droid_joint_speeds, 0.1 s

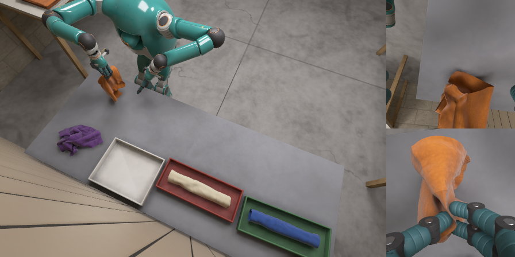R joints 123 35 -70 89 103 -97 -6, 462 38 205, 0 0 -100, 4 100 0, 0, tips 0 -7 143, 12 7 145, -12 6 145. L joints 91 108 -70 136 -60 46 55, 376 204 143, 13 -56 -82, 97 25 -1, 126, tips 0 75 146, 12 -74 147, -12 -74 147. Torso joints 410. Base. Camera 940 769 1116, -39 -15 -91, -42 91 2

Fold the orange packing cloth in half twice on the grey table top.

[0.03, 0.01, 0.01, -0.05, 0.02, -0.03, 0.13, 1.00, 0.000, 0.000, 0.000, 0.000, 0.000, 0.000, 0.000, 0.000, 0.000, 0.00, 0.00, 0.00, 0.00, 0.00, 0.00, 0.00, 0.00, 0.000, 0.000, 0.000, 0.000, 0.000, 0.000, 0.000, 0.000, 0.000, 0.000, 0.000, 0.000, 0.00]
